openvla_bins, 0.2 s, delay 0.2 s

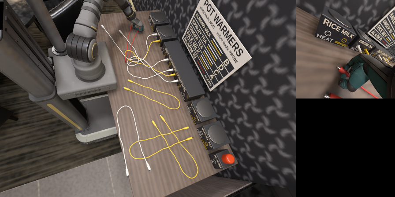R -73 -501 1064, -12 31 94, 92 39 -1, 3, tips 15 27 91, 15 49 92, 5 37 62. Base. Camera 1591, 16 -40 -90

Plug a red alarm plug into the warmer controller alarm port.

128 128 128 128 128 128 0 129 132 127 129 126 127 128 128 126 128 128 128
